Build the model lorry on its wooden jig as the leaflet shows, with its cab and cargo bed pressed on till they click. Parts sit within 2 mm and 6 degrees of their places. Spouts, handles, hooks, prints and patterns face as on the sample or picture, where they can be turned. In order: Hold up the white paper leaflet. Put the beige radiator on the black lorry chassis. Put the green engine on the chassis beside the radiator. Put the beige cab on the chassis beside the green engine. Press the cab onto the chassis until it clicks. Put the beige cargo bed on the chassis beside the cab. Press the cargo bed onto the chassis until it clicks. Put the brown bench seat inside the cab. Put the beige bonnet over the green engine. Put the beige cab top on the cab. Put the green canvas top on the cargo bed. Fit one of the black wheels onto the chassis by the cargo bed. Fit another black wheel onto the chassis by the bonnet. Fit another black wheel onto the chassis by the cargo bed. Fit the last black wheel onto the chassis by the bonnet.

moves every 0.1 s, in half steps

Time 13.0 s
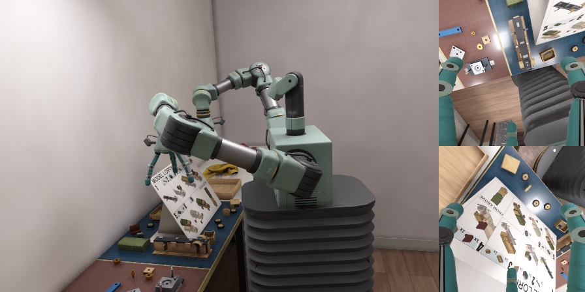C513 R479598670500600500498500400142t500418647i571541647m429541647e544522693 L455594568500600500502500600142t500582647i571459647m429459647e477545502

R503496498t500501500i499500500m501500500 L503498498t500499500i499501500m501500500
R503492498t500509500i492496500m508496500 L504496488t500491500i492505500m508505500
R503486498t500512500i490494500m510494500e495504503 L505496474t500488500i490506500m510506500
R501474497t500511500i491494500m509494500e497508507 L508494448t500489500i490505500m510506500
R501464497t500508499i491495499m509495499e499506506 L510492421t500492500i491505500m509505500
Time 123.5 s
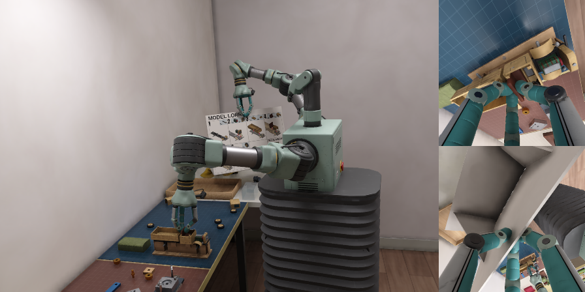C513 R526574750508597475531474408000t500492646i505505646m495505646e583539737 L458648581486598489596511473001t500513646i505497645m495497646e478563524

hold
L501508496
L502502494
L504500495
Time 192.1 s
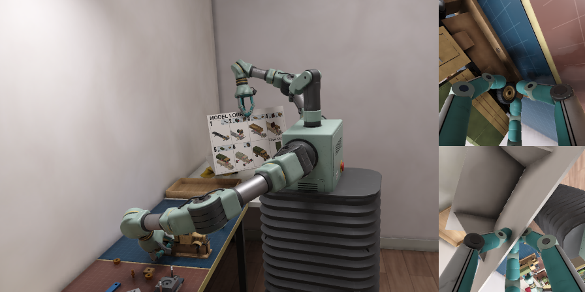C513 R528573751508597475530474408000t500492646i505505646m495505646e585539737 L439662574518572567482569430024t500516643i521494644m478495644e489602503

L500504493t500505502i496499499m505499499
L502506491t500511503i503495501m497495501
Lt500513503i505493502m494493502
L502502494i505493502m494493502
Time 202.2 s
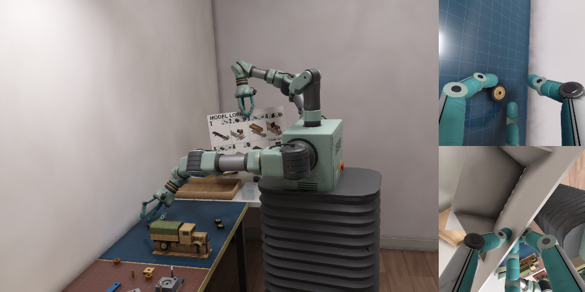C513 R528573751508597475530474408000t500492646i505505646m495505646e585539737 L413663642437569465439428467048t500532646i528484647m472484647e477594603

L502516497
L502514497
L502510497
hold
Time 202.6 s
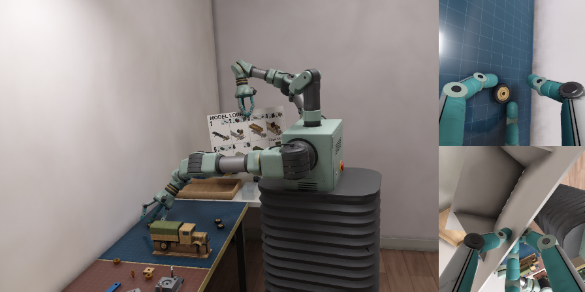C513 R528573751508597475530474408000t500492646i505505646m495505646e585539737 L413665642437569465439428467048t500532646i528484647m472484647e478596604

hold
hold
Lt500496500i496502500m504502500
L502498497t500492500i493504500m507504500
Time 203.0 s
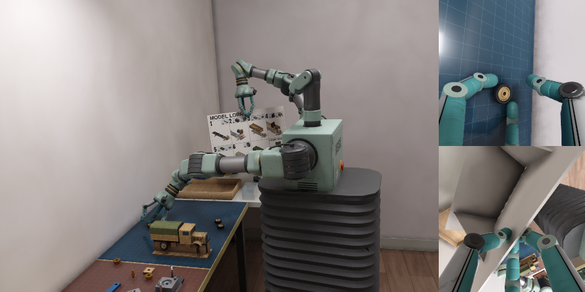C513 R528573751508597475530474408000t500492646i505505646m495505646e585539737 L412666643437569465439428467046t500531646i527485647m473485647e478596604

Lt500497499i495503498m505503498
L502498497t500493497i490506496m510506496
Lt500496500i500499500m500499500
Lt500498501i502498501m499498501
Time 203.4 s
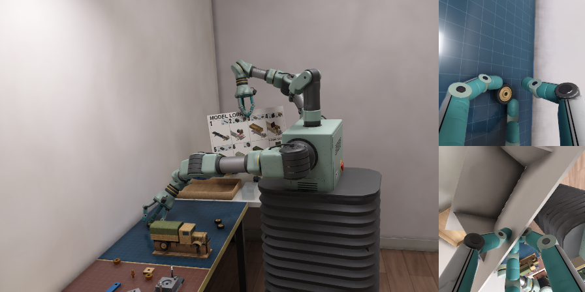C513 R528573751508597475530474408000t500492646i505505646m495505646e585539737 L412666643437569465439428467032t500523645i522489645m478489645e478597604

Lt500499502
L504494495t500501500i497501499m503501499
L502478494t500495498i490505497m510505497
L502456491501500498500t500491496i485508494m515508494
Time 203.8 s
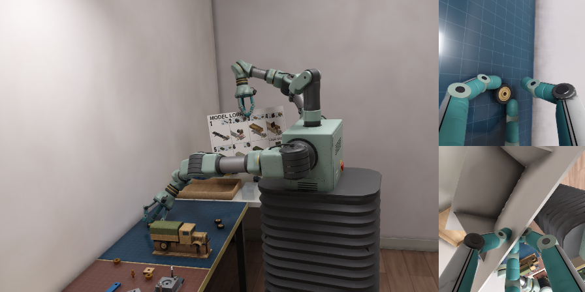C513 R528574751508597475530474408000t500492646i505505646m495505646e585539737 L413666643437569465439428467032t500522646i522488646m478488646e478596604

L501424478509502492500
L505400461519504484500
L505386431537508470500
L508384406553510457500m513503495
